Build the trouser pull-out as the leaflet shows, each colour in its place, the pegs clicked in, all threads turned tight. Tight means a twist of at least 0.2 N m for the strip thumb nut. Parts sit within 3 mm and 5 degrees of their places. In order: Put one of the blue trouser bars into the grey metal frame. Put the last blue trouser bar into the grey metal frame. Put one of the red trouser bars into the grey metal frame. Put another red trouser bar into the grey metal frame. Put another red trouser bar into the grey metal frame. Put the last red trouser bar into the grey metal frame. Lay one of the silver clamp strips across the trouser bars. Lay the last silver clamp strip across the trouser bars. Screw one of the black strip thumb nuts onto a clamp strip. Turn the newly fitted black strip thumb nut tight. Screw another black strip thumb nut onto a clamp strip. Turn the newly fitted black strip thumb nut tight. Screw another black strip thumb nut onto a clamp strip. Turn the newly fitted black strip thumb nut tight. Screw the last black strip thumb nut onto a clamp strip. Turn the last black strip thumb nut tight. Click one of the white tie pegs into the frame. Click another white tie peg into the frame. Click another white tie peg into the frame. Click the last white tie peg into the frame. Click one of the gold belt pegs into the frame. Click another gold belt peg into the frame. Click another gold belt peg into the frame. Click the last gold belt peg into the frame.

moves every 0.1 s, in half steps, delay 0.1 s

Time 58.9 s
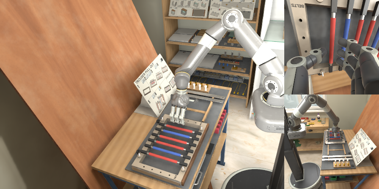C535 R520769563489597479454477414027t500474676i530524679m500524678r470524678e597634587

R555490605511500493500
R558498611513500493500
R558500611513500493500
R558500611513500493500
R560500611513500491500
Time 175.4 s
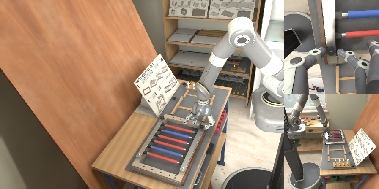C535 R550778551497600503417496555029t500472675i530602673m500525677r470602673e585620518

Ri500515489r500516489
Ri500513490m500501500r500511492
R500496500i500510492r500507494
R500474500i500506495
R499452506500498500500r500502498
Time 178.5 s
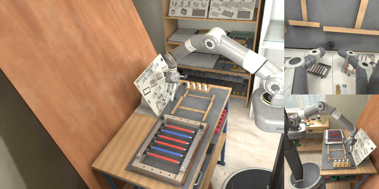C535 R519779647498600495456495410032t500471675i530624657m500527678r470616665e574657586

Rr500505496
Rr500505496
R500500498r500504496
hold
R500502500r500504496
R500512500r500503497
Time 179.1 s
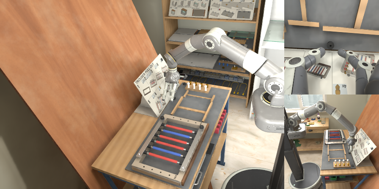C535 R518779647498600495456495410032t500471675i530624657m500527678r470620661e574657586

R500526500
R500532498
R500534498r500503497
R500530500
R502526500t500503500m500496500r500505495
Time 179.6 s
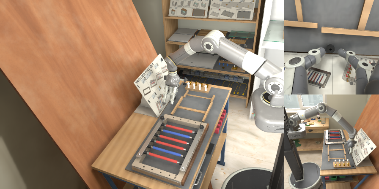C535 R518786646498600495456495410032t500471675i530624657m500527678r470619662e573661588

R502516500t500509500m500495500
R500506500t500504500
Rt500504500m500495500
Rt500499500m500495500
Rt500501500m500497499
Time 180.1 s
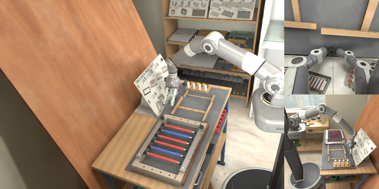C535 R518789646498600495456495410022t500476676i530624657m500522678r470619662e572663589

Rt500506498i500496503m500492497r500503497
Rt500511496i500493506m500486494r500499501
Rt500512496i500492506m500485494r500495504
R500496500t500512496i500492506m500484494r500494504
R500474500i500492506r500494504
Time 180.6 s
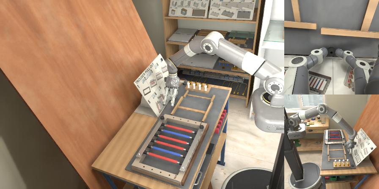C535 R518789646498600495456495410019t500478675i530617663m500520677r470615665e572663589

R500448498i500492505r500494504
R497428490500498500500i500492505r500492505
R490422477500494500500i500492505r500492505e505450470
R479428455500490500500i500492505
R467442432498486500500i500492505r500496502
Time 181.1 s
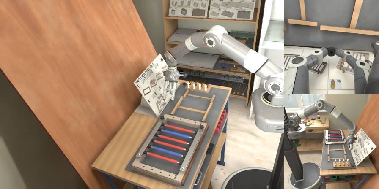C535 R517773643497600496459495409019t500478675i530605671m500520677r470604672e574653584

R458464407498480498500i500492504
R448484390500474498500r500497501
R443496381500472498500r500497501
R443500381500472500500i500498501r500496502e476488443
R445500381498474500500i500498501r500496502
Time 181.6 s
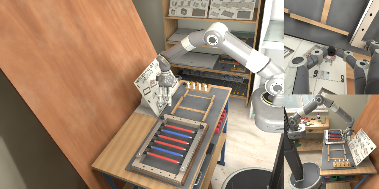C535 R504766614499600495481495402019t500478675i530596676m500520677r470599675e572644571

R445498381498474500500
R445500379500472500500
R445500379500472500500
R445500379500474500500
R445500379498474500500e474516445
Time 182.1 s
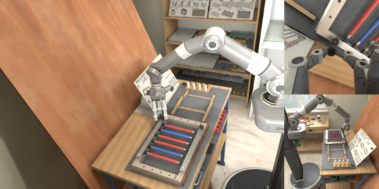C535 R488766581500600495507495400019t500478675i530595676m500520677r470596676e566643556

R445500381500472500500
R445500379500472500500
R445500381500474500500
R445500381500474502500
R445500381500472502500
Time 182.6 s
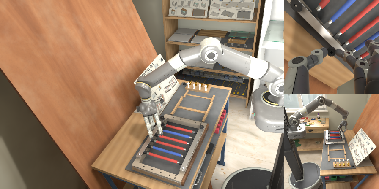C535 R473766548502600495532495405019t500478675i530595676m500520677r470596676e558649541

R445500381500472500500
R446502385500474500500
R449502392498476502500
R459506411498480502500
R469514434500486502500
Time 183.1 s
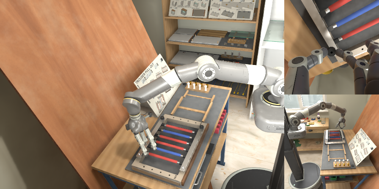C535 R458766516503600496555495417019t500478675i530595676m500520677r470596676e551665527

R482528464500492502500
R493534487
R498522500
hold
R500500500
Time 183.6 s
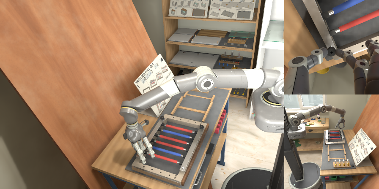C535 R455773509503600496559495420019t500478675i530595676m500520677r470596676e548676522

hold
hold
hold
R500504502
R500508502
R500510502
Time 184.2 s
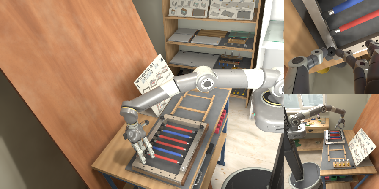C535 R455774510503600496559495419019t500478675i530595676m500520677r470596676e548677522

R500510500
hold
hold
hold
R500508500
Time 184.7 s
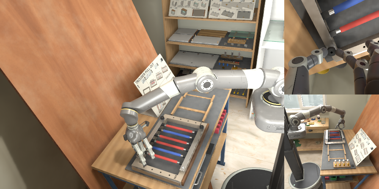C535 R455775510503600496559495419019t500478675i530595676m500520677r470596676e547677522

R500514500500506498500
R502510500500542498500e504500484
R502504500500580500500
R502502500502596502500
R500502500502598500500
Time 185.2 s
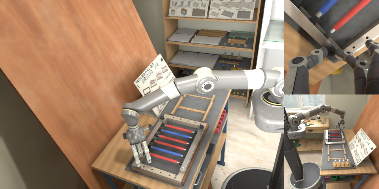C535 R455777510501600495522495403019t500478675i530595676m500520677r470596676e548677520

R500502500500598500500
R500502500500598500500
R502500500500598500500
R502502500500598500500
R500502500500598500500
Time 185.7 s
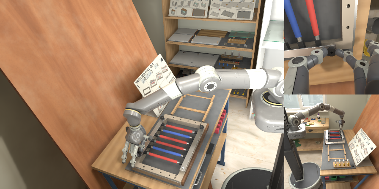C535 R455777510497600496433495426019t500478675i530595676m500520677r470596676e549672515

R500502498502598500500
R502502498500598500500e504506464
R502502500500598500500
R500502500500602500500
R500502500500604500500
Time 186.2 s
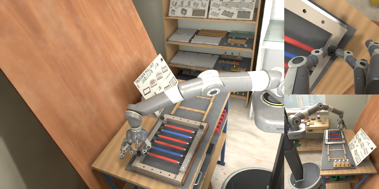C535 R455777509495600501401495512019t500478675i530595676m500520677r470596676e551673507

R500502500500602500500
R500502498500602500500
R500502498500602500500
R500502500500602500500
R500500500498602500500
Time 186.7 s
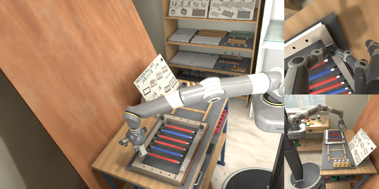C535 R455777509498600504456495590019t500478675i530595676m500520677r470596676e551679501

R500502500498602500500
R500502500500602500500
R500502500500604500500
R500502500500602500500
R500502500500602500500
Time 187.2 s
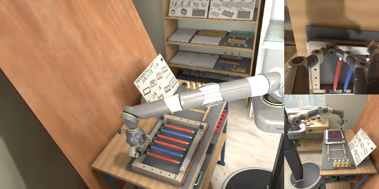C535 R455777510502600504552496585019t500478675i530595676m500520677r470596676e550686501

R500502500500604500500
R500502500498602500500e498520504
R500502500498602500500
R500502500500590500500t500507498m500490497r500499500
R500500500500550500500t500502499m500498499r500499500e503508494
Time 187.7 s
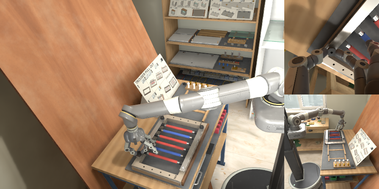C535 R455777510505600500600495497019t500478675i530595676m500520677r470595676e549691503

R500500498500514500500t500499500m500501500r500501500
R500500498t500498500m500502500r500501500
Rt500497500m500503500
Rt500497500m500503500
Rt500497500
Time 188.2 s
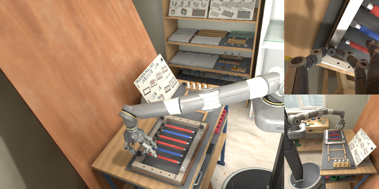C535 R455777509505600500599495490025t500475675i530595676m500523677r470596676e549692502

Ri500510495m500502500r500509495
Rt500498500i500517491r500517490
Ri500520488m500502500r500517490
R500498502500488500500i500516489r500516489
R502496502500450500500i500513490r500513490
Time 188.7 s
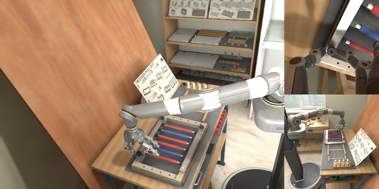C535 R455777509505600500600495492030t500472675i530612667m500526678r470612667e549692502

R502492500500414500500t500499500i500510492r500510492
R502492500500402500500
R502494500500400500500r500503497
R500496500500400500500
R500498500500398500500
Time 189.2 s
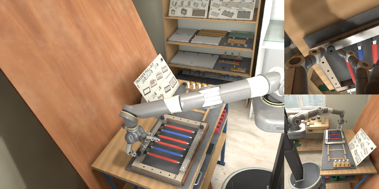C535 R456776510503600503573495568032t500471676i530624658m500527678r470624658e550688501

R500498502500396500500
R502500502500396500500e505480492
R500498500500396500500
R500498498500398500500
R500498502500398500500
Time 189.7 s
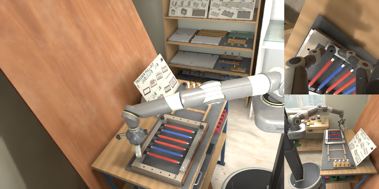C535 R455775509499600504481496598032t500471676i530624657m500527678r470624657e551682500

R502500502500396500500
R500498500500396500500
R500498500500398500500
R500500500500400500500
R500498500500402500500
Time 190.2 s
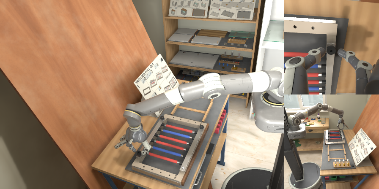C535 R455775510496600501404496528032t500471676i530624657m500527678r470624657e551674505

R502498500500400500500e496488520
R500498500500400500500
R500502502500402500500
R500504502500402500500t500503500m500498500
R500506500500402500500t500504500m500496500
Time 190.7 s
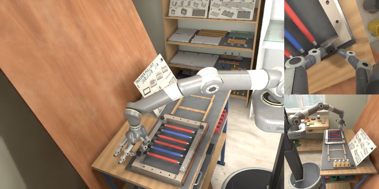C535 R455775510496600498417496444032t500471676i530624657m500527678r470624657e551672510

R500506500500402500500t500504500
R500506500500428498500t500504500m500496500
R500502500500470500500t500499500m500496500
R500500500500494500500t500502499i500499501m500497499r500499501
Rt500505499i500495504m500493498r500496504
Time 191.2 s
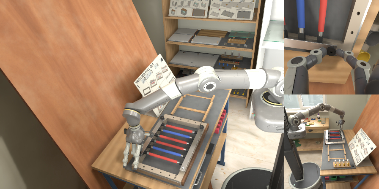C535 R455777509498600496465496406024t500474676i530624657m500521678r470624657e549673516

Rt500507498i500493506m500493497r500493506
Rt500507498i500492506m500492497r500492506
Ri500492506m500492497r500492506
R500500500500528500500i500492506m500491497r500492506
R500500500500570500500t500507498i500492505r500492505
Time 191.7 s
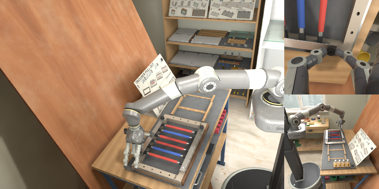C535 R455777509499600496462496407020t500476675i530614665m500520677r470615664e549674516

R500500500500594500500t500508498i500492505m500490497r500492505e509494473
R500500500500598500500t500509497i500492505m500488496r500492505
R500500500500600500500i500492505r500492505
R500500500500600500500i500492504r500492505
R500500500500598500500r500491504
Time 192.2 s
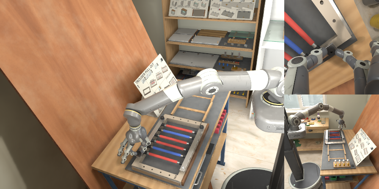C535 R455777510496600499402496482019t500477675i530601674m500519677r470602673e551673508

R500500500500598500500i500496502r500494503
R500500500502600500500i500496502r500496502e507516469
R502500500502600500500
R500500500500602500500
R500500500500604502500
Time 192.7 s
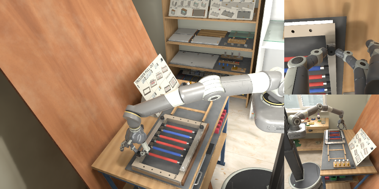C535 R455777510497600503423496563019t500477675i530595676m500520677r470595676e551677503

R502500502500604502500
R500500500500604500500
R500500500500604500500
R502500500500604500500
R502500500500604500500
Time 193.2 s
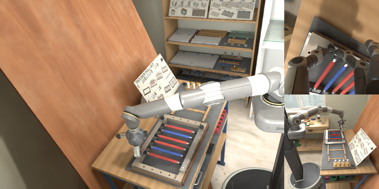C535 R455777510501600505523495597019t500477675i530595676m500520677r470595676e551684500

R500500500500604500500
R500500500500604500500e498526504
R502500500500604500500
R502500500500604500500
R502500500500604502500
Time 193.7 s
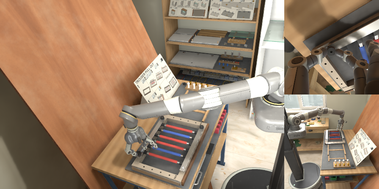C535 R455777510504600502591495541019t500477675i530595676m500519677r470595676e550690501

R502500500500590500500t500506498m500492497
R500498500500550500500t500501500m500498500
R500498500t500499500m500501500
Rt500498500m500502500
Rt500497500m500503500
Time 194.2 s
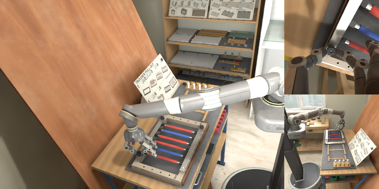C535 R455776510504600500599496490022t500475676i530595676m500520677r470595676e550691501

R500500502500500500500m500503500
hold
Ri500514493m500503500r500513493
R500498500500484500500t500499500i500519490r500519489
R500494500500444500500i500517490m500502501r500523485
R500492500500412500500t500499500i500512491m500502501r500516489
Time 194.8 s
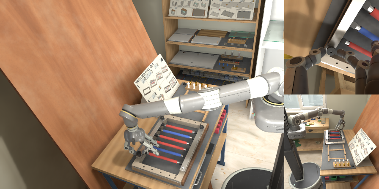C535 R455776510504600500600496501029t500472676i530609669m500525677r470609669e550691501

R500494500500402500500i500509493r500511491
R502496500500400500500i500510492r500506495e501490490
R500496500500398500500i500507494r500504497
R500498500500398500500i500504496
R500500500500396500500
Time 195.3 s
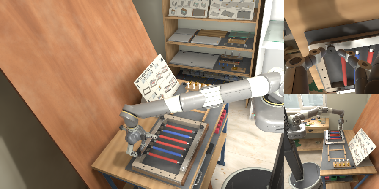C535 R455775510502600504548496588031t500472676i530622660m500526678r470625657e551686500

R500500502500396500500i500504496
R500498500500396500500i500505496
R502498500500396500500
R502500500500396500500
R500500500500398500500
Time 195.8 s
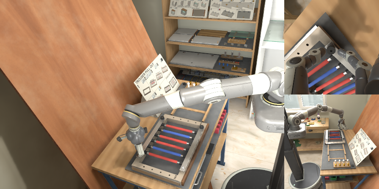C535 R455775510498600504460496591031t500472676i530624658m500526678r470625657e551680500

R500500500500398500500
R500498500500398500500
R500498500500400500500e500486514
R502500500500402500500
R502502500500402500500
